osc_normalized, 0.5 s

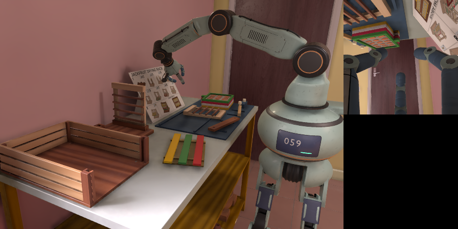R -242 -650 1003, -74 10 -67, -47 -78 41, 49, tips 0 -32 147, 28 16 147, -28 16 147. Base. Camera 1115 -7 1253, -85 -43 -30, -46 89 2

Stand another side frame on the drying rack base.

[0.030, 0.115, -0.192, 0.313, -0.406, 0.203, 0.32, 0.000, 0.000, 0.000, 0.000, 0.000, 0.000, 0.000, 0.000, 0.000, 0.000, 0.000, 0.000]
